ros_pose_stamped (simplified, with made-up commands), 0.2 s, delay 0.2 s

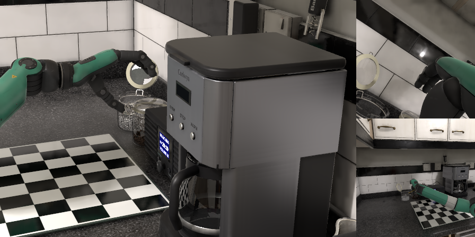R 707 431 136, 76 -1 -65, 65 -1 76, 96, tips 22 0 153, 30 116 155, 6 116 154. Camera 271 -915 569, 36 87 -34, 93 -38 2
pose: {position: {x: 0.7068, y: 0.4310, z: 0.1361}, orientation: {x: 0.648, y: 0.638, z: 0.293, w: 0.296}}
gripper: {position: 0.0955}
thumb: {thumb_x: 0.0218, thumb_y: -0.0003, thumb_z: 0.1534}
index: {index_x: 0.0298, index_y: 0.1156, index_z: 0.1545}
middle: {middle_x: 0.0058, middle_y: 0.1158, middle_z: 0.1545}

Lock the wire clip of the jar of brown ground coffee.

pose: {position: {x: 0.7098, y: 0.4300, z: 0.1397}, orientation: {x: 0.647, y: 0.638, z: 0.294, w: 0.297}}
gripper: {position: 0.0950}
thumb: {thumb_x: 0.0207, thumb_y: 0.0008, thumb_z: 0.1534}
index: {index_x: 0.0298, index_y: 0.1158, index_z: 0.1545}
middle: {middle_x: 0.0058, middle_y: 0.1160, middle_z: 0.1545}
